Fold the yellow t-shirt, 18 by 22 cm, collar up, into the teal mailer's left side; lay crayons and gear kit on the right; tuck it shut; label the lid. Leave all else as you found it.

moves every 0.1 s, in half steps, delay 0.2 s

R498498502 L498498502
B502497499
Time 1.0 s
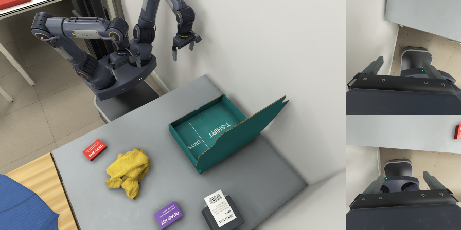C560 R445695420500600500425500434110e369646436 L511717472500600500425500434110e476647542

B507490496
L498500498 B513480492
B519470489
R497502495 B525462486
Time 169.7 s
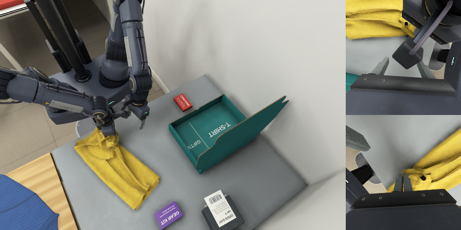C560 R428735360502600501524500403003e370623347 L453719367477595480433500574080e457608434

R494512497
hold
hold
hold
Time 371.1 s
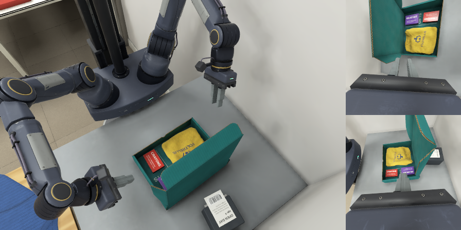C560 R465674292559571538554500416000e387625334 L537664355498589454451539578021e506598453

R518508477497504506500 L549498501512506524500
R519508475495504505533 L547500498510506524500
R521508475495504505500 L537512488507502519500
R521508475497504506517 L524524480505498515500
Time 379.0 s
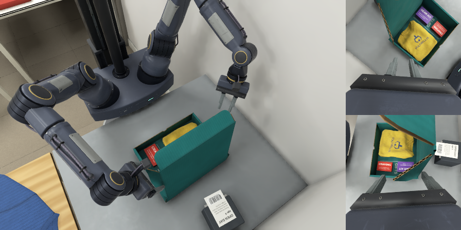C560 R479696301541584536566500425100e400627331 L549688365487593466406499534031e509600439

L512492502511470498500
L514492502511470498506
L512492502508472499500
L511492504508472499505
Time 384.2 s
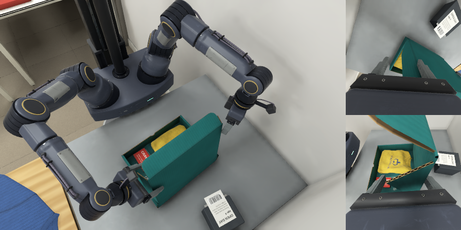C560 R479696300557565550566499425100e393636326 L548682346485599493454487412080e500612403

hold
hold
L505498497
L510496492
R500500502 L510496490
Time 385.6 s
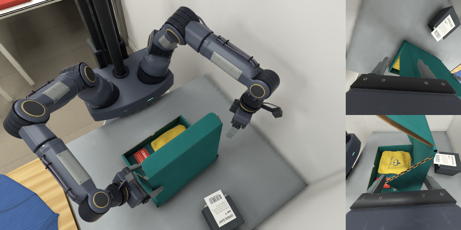C560 R479697300557564551566500425100e393636325 L552681341485599493454487412080e504615400

L471492483506496499500
L470492485506494499500
L472492485506494501500
L474494485506496501500
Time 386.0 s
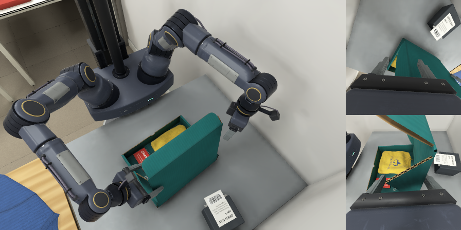C560 R479697300557564551566500425100e393636325 L548680339485599496456490411080e502616398

L478496496
L484500507
L489500514500500500500
L492500513
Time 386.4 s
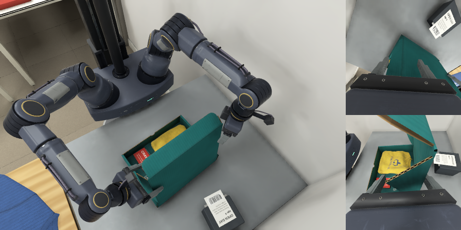C560 R479697300557564551566500425100e393636325 L542679336485599500459493409080e500618396

L492500513
L490500512
L489502514498500500500
L491502515496500499500
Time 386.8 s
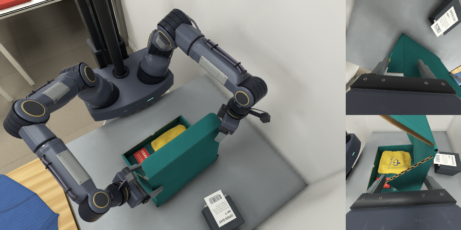C560 R479697300557564551566500425100e393636325 L540679338485599500459493409080e498615398

L491502515
L492502513496500499500
L490504512496502499500
L489504514496502499500e488492508
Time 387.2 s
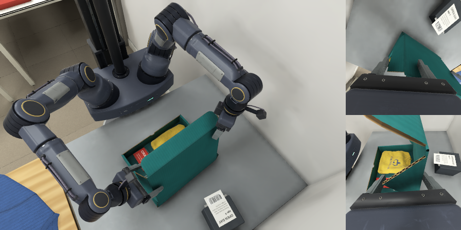C560 R479697300557564551566500425100e393636325 L538680340485599498459492409080e496612401

hold
hold
hold
R484480489500500500497
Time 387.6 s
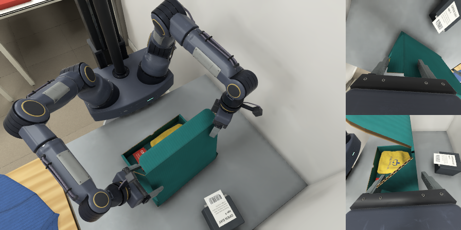C560 R479697300557564551566500425100e393636325 L537681342486599495458490410080e493610403

R468464476500500500494
R461456469
R465458469500500500490
R465456469
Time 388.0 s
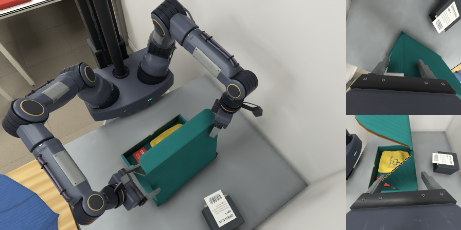C560 R475693297557564551566500425100e392636326 L537681342486599495458490410080e493610403

R464460473500502500500
R471474481499512508500
R478488486495522515500
R483496491493528517500
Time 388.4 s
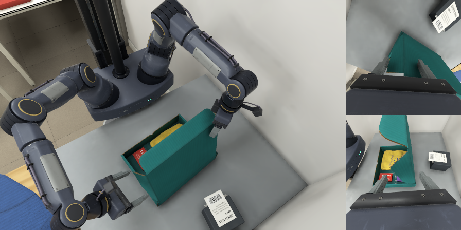C560 R467684290558564550566500425090e391636326 L537681342486599495458490410080e493610403

R483496491493530517496
R481496491495528517500
R481496491495528519495
R483496491493528519500
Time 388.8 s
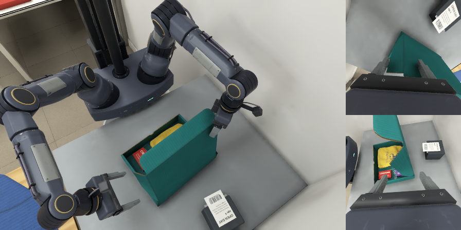C560 R463683287558573536550503413090e387628332 L537681342486599495458490410080e493610403

R481494493493530519500
R481496493493528517500
R479496490493528517497
R481494493495528517500
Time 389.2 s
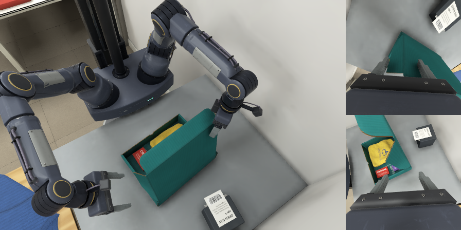C560 R459682285553582521529505405085e386621338 L537681342486599495458490410080e493610403

R479494492495530519500
R479494492493528519500
R481494493493528517500
R491496492500530514500
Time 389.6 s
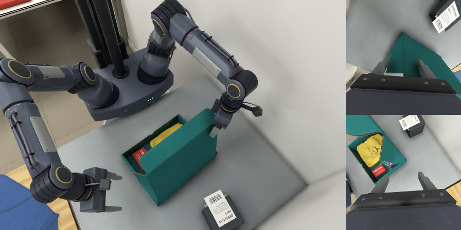C560 R455681282545589506507503400082e387615344 L537681342486599495458490410080e493610403

R501496494504534513500
R509496496506534513500
R509496497504534513500
R507496497504534511500
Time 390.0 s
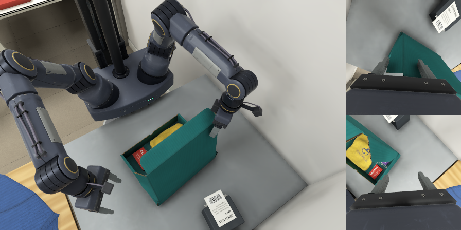C560 R452681280534594496483502401082e390612347 L537681342486599495458490410080e493610403

R507494497506534511500
R507494495506534511500
R509496496506534511500
R509496497504534511500
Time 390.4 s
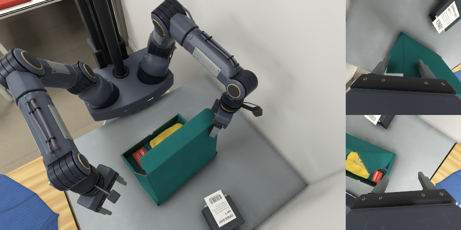C560 R454680279524597492459503409082e395611347 L537681342486599495458490410080e493610403

R507496497504534513500
R506494499506534511500
R506496499506534511500
R510498500509534508500
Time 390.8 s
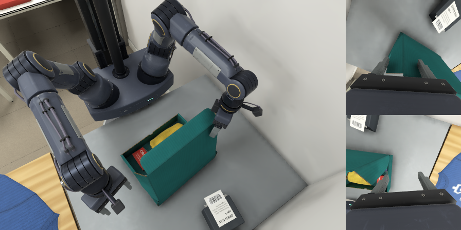C560 R456679278513599491437502423082e402612346 L537681342486599495458490410080e493610403

R516498503514534502500
R518500503516534501500
R518500503516534501500
R518500503514534500500
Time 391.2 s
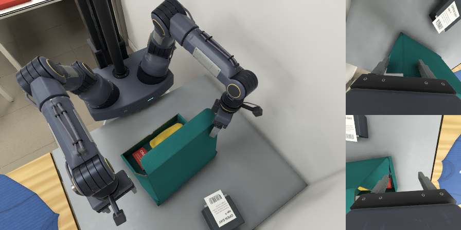C560 R458679277506600496419503442082e409616344 L537681342486599495458490410080e493610403

R518500503514532500500
R518500503514532500500
R518500503514532500500
R509498504510520500500
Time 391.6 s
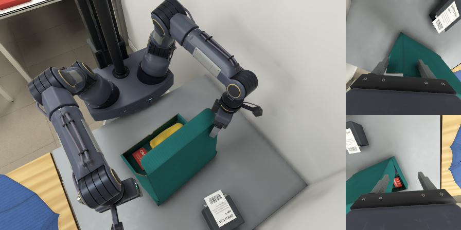C560 R462679277506600506407508465082e416621339 L537681342486599495458490410080e493610403

hold
R499498504500500500500
hold
hold
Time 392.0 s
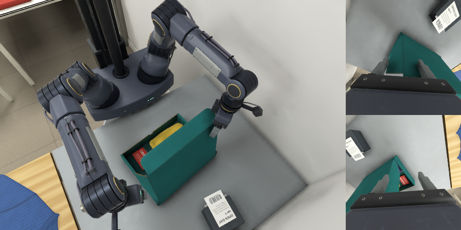C560 R465679277507599513402509480082e419625337 L537681342486599495458490410080e493610403

hold
R500500502
R500500500
hold
R500498502
hold
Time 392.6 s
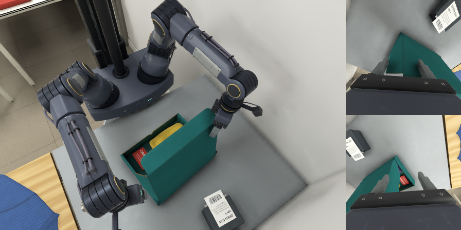C560 R465679277507599513402509480082e419625337 L537681342486599495458490410080e493610403

hold
R519498518
R539498531502498502500
R546498537
R545498534502498502500
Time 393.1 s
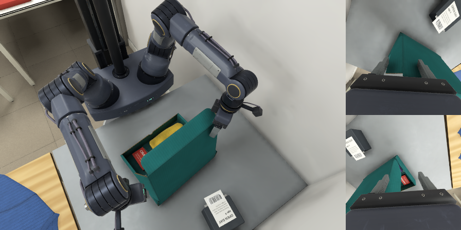C560 R468679279507599513402509480082e420625337 L537681342486599495458490410080e493610403

R545496534502498500500
R542498536502498500500
R519502540504498501500
R496504544504498501500
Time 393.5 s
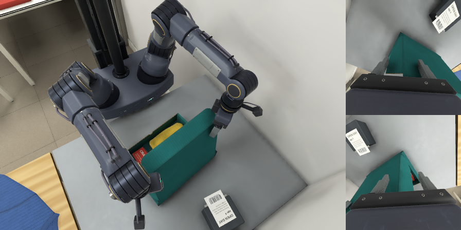C560 R478679286505599514403508478082e425625339 L537681342486599495458490410080e493610403

R488502530502500500500
hold
hold
hold
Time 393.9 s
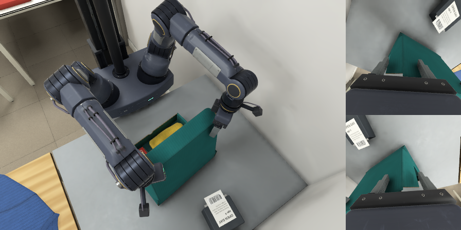C560 R478680293504599516403508478082e424621343 L537681342486599495458490410080e493610403

R504500509 L492498499500498502500
R510500514 L485496493502498502500
R513498517 L481496491502498502500
R511498516 L481498493502496502500
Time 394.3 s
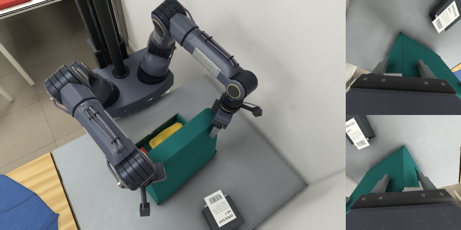C560 R479680294504599517403508478082e424621343 L536681342485599495459490409080e493610403

R511500516502500500500 L481496493502496502500
R513500519502500498497 L479496490502498502500
R515500519 L479496490502498502500
R513500517 L481496491502496502500
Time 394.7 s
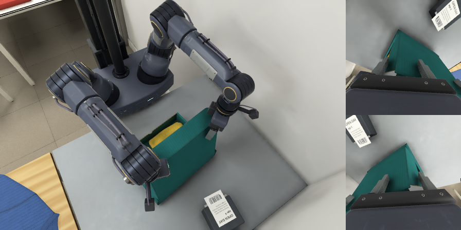C560 R482680297504598517403508478082e425621344 L532680340484599497461491408081e492611402

R508500512 L489498494
hold
L496498501500500500500
hold
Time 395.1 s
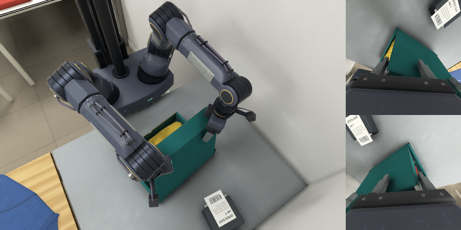C560 R484680299504598517403508478079e426620345 L530680338483598498463492408081e491612400

hold
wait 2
R491502515499498496500 L490500512496500499500
R483506527495498493500 L479504525492500497500
R478506533494500491500 L476504532491498496500
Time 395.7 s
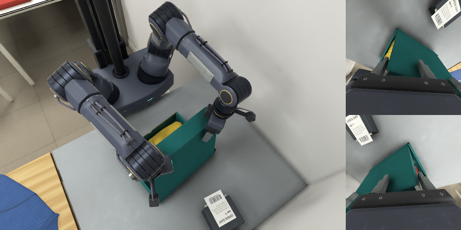C560 R484680299504598517403508478079e426620345 L529680338483599499462492408081e491612400

R480506533496498491500 L478504531491498496500
R480508531497498491500 L479508529490500498500e480478535
R479512529497498491500 L477512526490502500500
R479514527499498492500 L477514524490502500500
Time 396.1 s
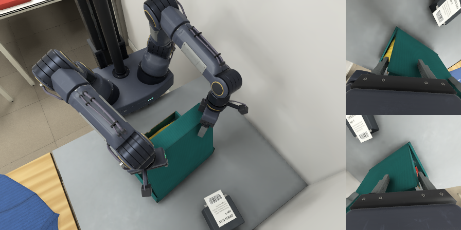C560 R480682305510599513404513477079e417613350 L525682344486599493463488408081e487606409

R479514527499498492500 L479514525490502500500
R481516527499498492500 L479514525490502500500
R479518527499496492500 L479516525492502501500
R481518525499496492500 L480518523492502501500
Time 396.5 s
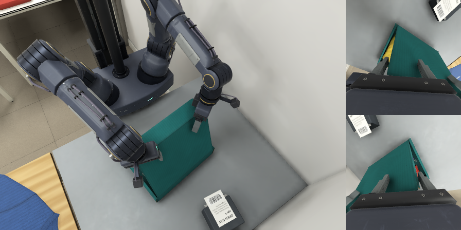C560 R476684310516598512405519475079e409608353 L521684349486598486461481410081e484602416

R481518525497496491500 L480518523490504498500
R481520525497496491500 L480518523490504498500
R482520523499496492500 L482520521492504501500
R482522521499496494500 L482520521492502501500
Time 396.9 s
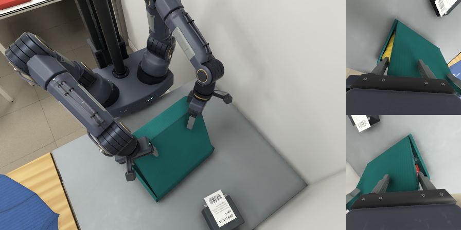C560 R472688315523597511407525473080e402606356 L516688354486597480459476412081e484599424

R484522522497496493500 L482520521490502500500
R486520520497496493500 L485518518492504501500
R487518518499498494500 L487518516494504499500
R487518516499498494500 L487518514494502499500
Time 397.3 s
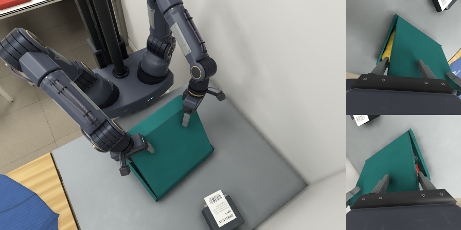C560 R468693319528595511410530470080e397604359 L513693358486595474457470415081e485597430

R489518516499496496500 L487516514494502499500
L492508509496502499500
hold
R500500502
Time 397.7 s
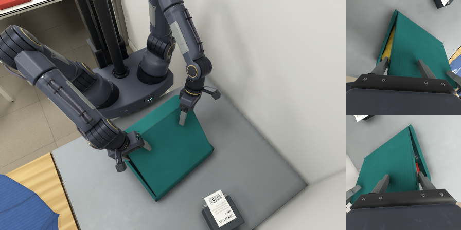C560 R465697322532594510412534467080e394604360 L510697361486594470455467417081e486596434

hold
R497502504 L497500504
R492510511499498496500 L492508511496502501500
R486518520497496493500 L487518518494502501500
R484522523 L484520522494502499500
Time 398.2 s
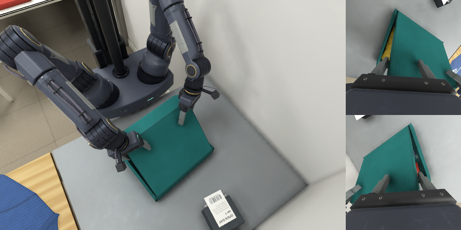C560 R465698323532594510412534467080e394604360 L510698361486594470454467418081e487596434

R482522523499496496500 L484520522494504499500
R484522520497496493500 L487522518492504499500
R487524514497496493500 L489524514492504499500
R490526512497496495500 L491524515494504499500
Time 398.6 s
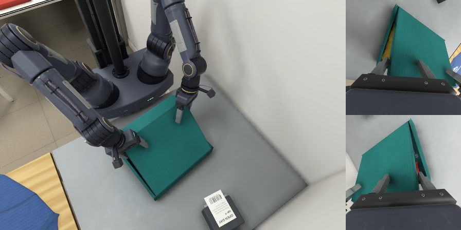C560 R462702327536593510414537465080e390603361 L507702365485593466452463420081e489596438

R490526510499496496500 L491524515494504499500
R490526510497494493500 L492524513494504499500
R490526510497494493500 L494524511494504499500
R490526510497494495500 L494526511492506499500
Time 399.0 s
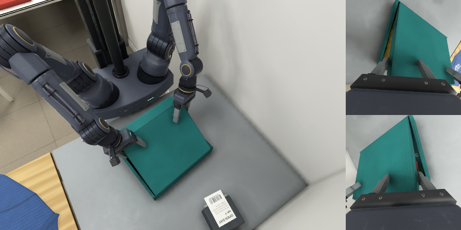C560 R459708329540591509417540462079e389604361 L505708368485591462449460424081e493596439

R490526510497496495500 L494526511492506499500
R490526508497496495500 L494524511494504499500
R491526506497496495500 L494524509494504497500
R491526504497496495500 L495524507494504497500
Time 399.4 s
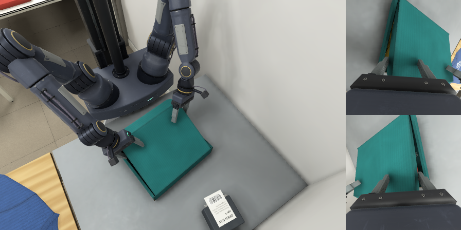C560 R457713331544590509420543457080e387605358 L504714370485589458445457428081e499597438

R493524505497496495500 L497524508496504499500
R495514503 L499514508
L499504504498502500500
hold
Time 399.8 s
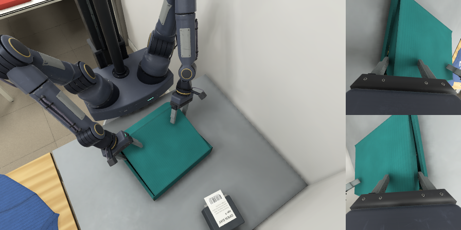C560 R456719332547588508424545454080e386607354 L503719372485588455443456431080e506599436

L500498502
L500494502500500500515
L506472499
L513448494500500500530
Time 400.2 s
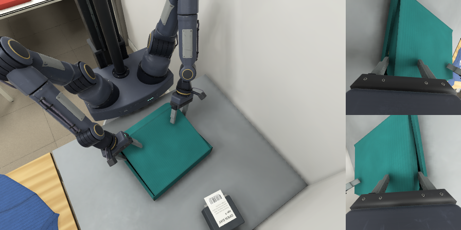C560 R455720332547588508424545453079e386608354 L503720372485588455442455432080e508600436

L517436495e454482543
L517440497e468488541
L511464498e485496526
L504488501
